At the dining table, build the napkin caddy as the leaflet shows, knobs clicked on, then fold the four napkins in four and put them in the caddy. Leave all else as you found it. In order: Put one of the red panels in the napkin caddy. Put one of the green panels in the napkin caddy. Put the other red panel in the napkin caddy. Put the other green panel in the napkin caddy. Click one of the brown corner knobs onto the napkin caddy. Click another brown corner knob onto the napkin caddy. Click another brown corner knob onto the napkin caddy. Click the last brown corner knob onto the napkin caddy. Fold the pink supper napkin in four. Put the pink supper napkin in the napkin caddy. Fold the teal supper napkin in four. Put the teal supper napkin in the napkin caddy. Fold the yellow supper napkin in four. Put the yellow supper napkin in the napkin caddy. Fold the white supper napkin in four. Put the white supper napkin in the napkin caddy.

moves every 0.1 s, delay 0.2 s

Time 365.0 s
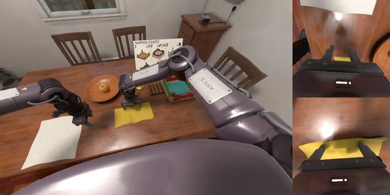C556 R477666339500600500598500521110e535553320 L419643303500600499480501598049e377540252 E488556

R501501499
hold
R501500499
R501501499
R501501499
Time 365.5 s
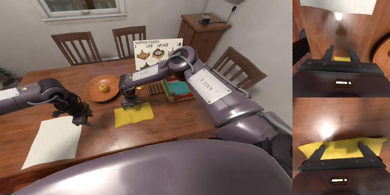C556 R477667339500600500598500521110e535554320 L419643303500600499480501598049e377540252 E488556

R501501499500500500490
hold
hold
hold
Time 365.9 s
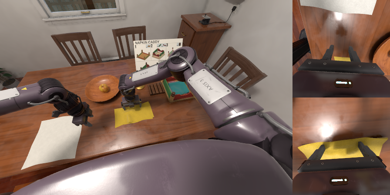C556 R476667339500600500598500521110e535554320 L419643303500600499480501598049e377540253 E488556

hold
R501502499
R501501499500500500490
R501501499500500500490
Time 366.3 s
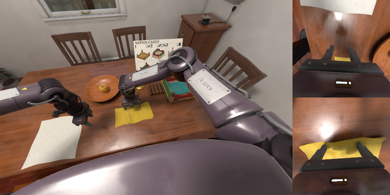C556 R476667339500600500598500521100e535554320 L419643303500600499480501598049e377540253 E488556

hold
R502502499
R502502499500500500492
hold
R502501499
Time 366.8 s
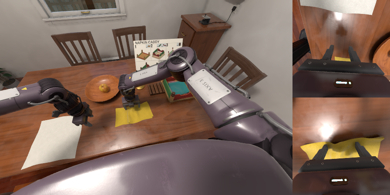C556 R476667339500600500598500521084e535554320 L419643303500600499480501598049e377540253 E488556

hold
R502502499500500500490
R502502499500500500490
hold
R502501499
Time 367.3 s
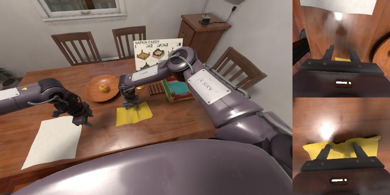C556 R476667339500600500598500521073e535554320 L419643303500600499480501598049e377540253 E488556

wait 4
R501498499
R501496499
R502492499
R502488499
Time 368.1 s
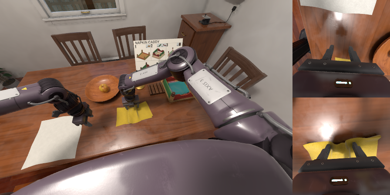C556 R476667339500600500598500521073e535553320 L419643303500600499480501598049e377540252 E488556

R501485497
R501486494500501501491
R502490490
R504496486500500500483
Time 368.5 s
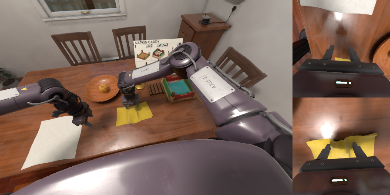C556 R476661338499600500598501520073e537550320 L419643303500600499480501598049e377540252 E488556

R503498484
R503499485500500500481
R503502486
R503505487499501500500
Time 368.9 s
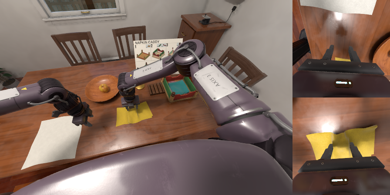C556 R477660332499600501598500520049e539549321 L419643303500600499480501598049e377540252 E488556

R502507491
R501508496500500500500
R501509498
R501508499
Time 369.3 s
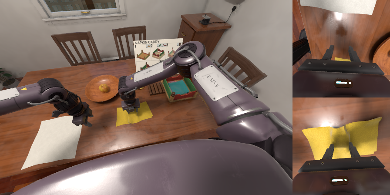C556 R478663328500600500598500520049e539551321 L419643303500600499480501598049e377540252 E488556

R501506499
R502505499
hold
R501499500500500500497
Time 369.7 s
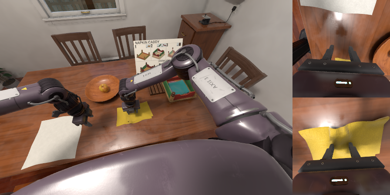C556 R478666328500600500598500520049e539553321 L419643303500600499480501598049e377540252 E488556

R501499500500500500509
hold
R501499499500500500490
R501499499500500500509
hold
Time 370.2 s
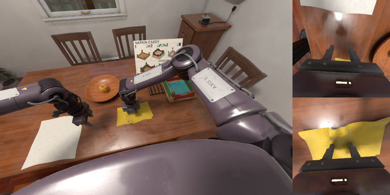C556 R478666328500600500598500520046e539553321 L419643303500600499480501598049e377540252 E488556

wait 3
R501500499
R501502499
R501503500
R501503500
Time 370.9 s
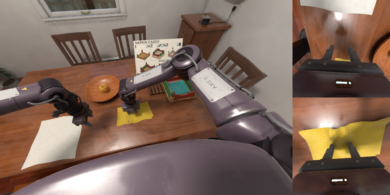C556 R478666328500600500598500520048e538553321 L419643303500600499480501598049e377540252 E488556

R501503499
hold
hold
hold
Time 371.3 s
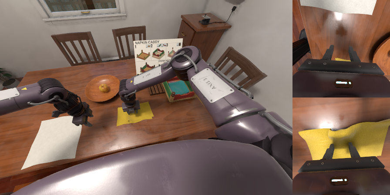C556 R478667328499600500598501520048e538554321 L419643304500600499480501598049e377540253 E488556

R502503499
hold
hold
R501502499
R501502499500500500494
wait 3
R502503499
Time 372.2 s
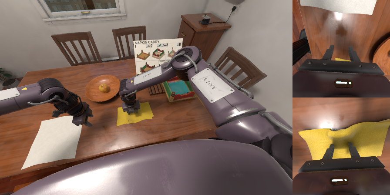C556 R478667328499600500598501520048e538554321 L419643304500600499480501598049e377540253 E488556

hold
R502503499500500500494
hold
hold
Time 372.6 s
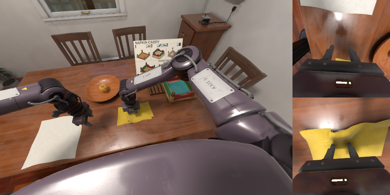C556 R478667328499600500598501520037e538554321 L419643304500600499480501598049e377540253 E488556

hold
R502502499500500499493
hold
R502503499
hold
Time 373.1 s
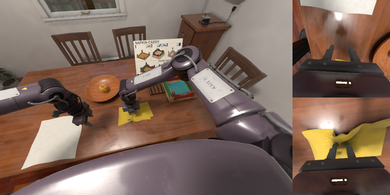C556 R477667328499600500598501520030e538554321 L419643304500600499480501598049e377540253 E488556

R503503499500500500494
hold
hold
hold
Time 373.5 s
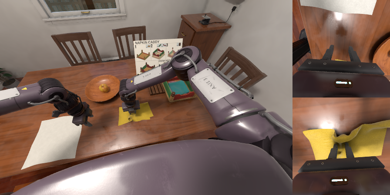C556 R477667328499600500598501520024e539554321 L419643304500600499480501598049e377540253 E488556

R503503499500500499493
hold
hold
hold
R503503498500500500494
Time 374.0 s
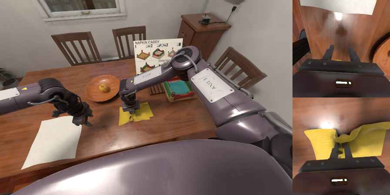C556 R477667328499600500598501520018e538554321 L419643304500600499480501598049e377540253 E488556

hold
R503503499500500499500
hold
R503502499500500499494
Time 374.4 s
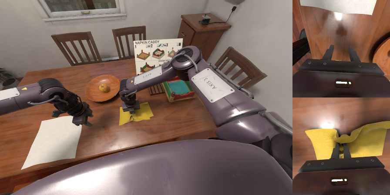C556 R477667328499600500598501520013e539554321 L419643304500600499480501598049e377540253 E488556

R503503499500500499494
hold
hold
hold
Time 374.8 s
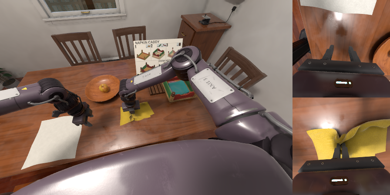C556 R477667328499600500598501520005e538554321 L419643304500600499480501598049e377540253 E488556

hold
R503502499
hold
R503503499
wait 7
R503502499
hold
R502503499
hold
hold
hold
hold
hold
hold
R503502499
hold
hold
R502503499
hold
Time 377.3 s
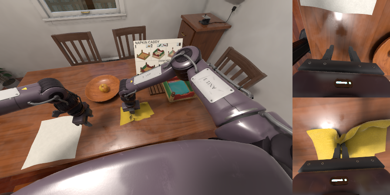C556 R478667328500600500598500520005e538554321 L419643304500600499480501598049e377540253 E488556

hold
R502502499
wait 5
R502503499
hold
hold
hold
R502502498
hold
hold
hold
R502503499
hold
hold
R502502499
hold
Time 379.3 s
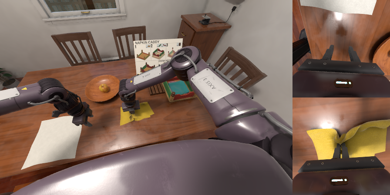C556 R478667328500600500598500520005e538554321 L419643304500600499480501598049e377540253 E488556

hold
hold
R502503499
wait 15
R502502499500500500510
hold
hold
hold
R502501499
R502501498
R501501498500500500512
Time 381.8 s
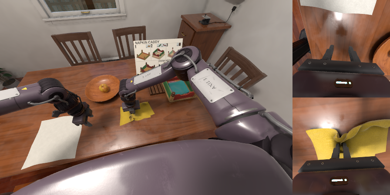C556 R478667328500600500598500520014e538554321 L419643304500600499480501598049e377540253 E488556

R501502498
hold
hold
R501502499500500500512
hold
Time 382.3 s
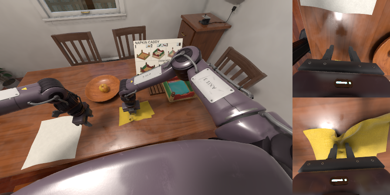C556 R478667328500600500598500520026e538554321 L419642304500600499480501598049e377540253 E488556

hold
hold
R501501499500500500512
R501502499
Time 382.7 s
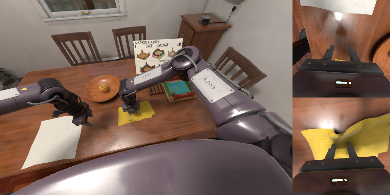C556 R478667328499600500598501520038e538554321 L419643304500600499480501598049e377540253 E488556

hold
hold
R501501498500500500513
hold
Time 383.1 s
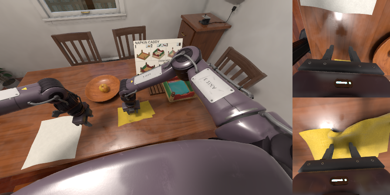C556 R478667328499600500598501520049e538554321 L419643304500600499480501598049e377540253 E488556

R501502499
hold
R501502499500500500510
hold
hold
